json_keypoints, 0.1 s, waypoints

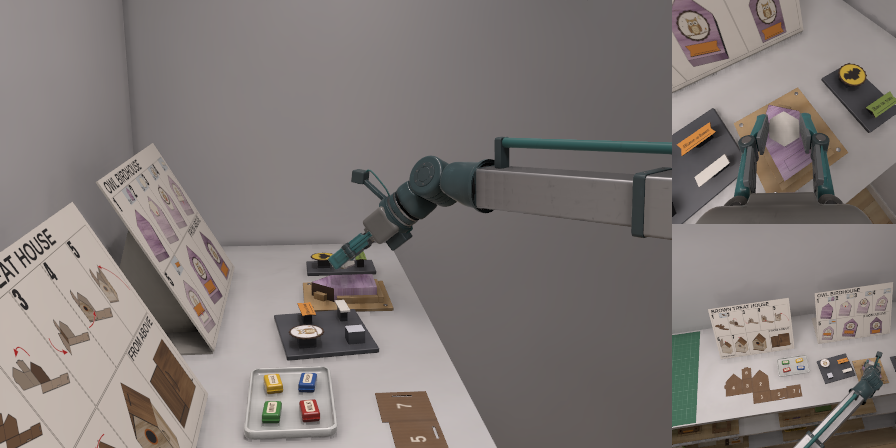R 894 715 80, 37 65 -66, 87 -49 0, 40. Camera -326 796 442, 97 -5 -24, -6 -100 0
{"arm": {"points": [849.2, 636.6, 159.1, 867.6, 729.8, 80.0, 919.7, 700.2, 79.9]}}

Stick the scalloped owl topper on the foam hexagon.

{"arm": {"points": [850.1, 636.3, 156.4, 868.7, 729.5, 77.3, 920.8, 699.9, 77.3]}}
